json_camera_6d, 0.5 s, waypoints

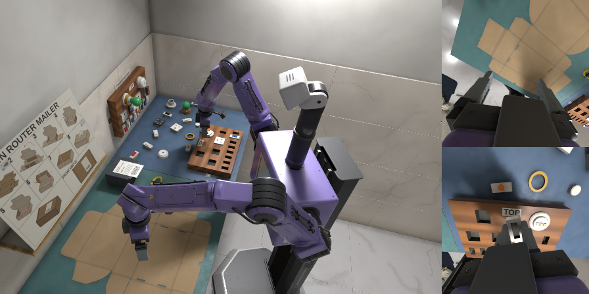R -84 -71 1593, -8 72 69, -3 -69 72, 27. L -237 287 961, -7 72 69, -18 -69 70, 94. Base. Camera 1162, 7 -72 -69
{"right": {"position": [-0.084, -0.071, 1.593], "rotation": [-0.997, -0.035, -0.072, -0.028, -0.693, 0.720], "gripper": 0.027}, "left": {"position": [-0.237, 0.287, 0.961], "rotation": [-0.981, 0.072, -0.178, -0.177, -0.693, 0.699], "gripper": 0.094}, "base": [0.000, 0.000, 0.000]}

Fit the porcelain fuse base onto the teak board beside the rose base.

{"right": {"position": [0.006, -0.118, 1.651], "rotation": [-0.977, -0.191, 0.097, 0.201, -0.667, 0.718], "gripper": 0.000}, "left": {"position": [-0.236, 0.288, 0.961], "rotation": [-0.981, 0.071, -0.178, -0.177, -0.693, 0.699], "gripper": 0.094}, "base": [0.000, 0.000, 0.000]}
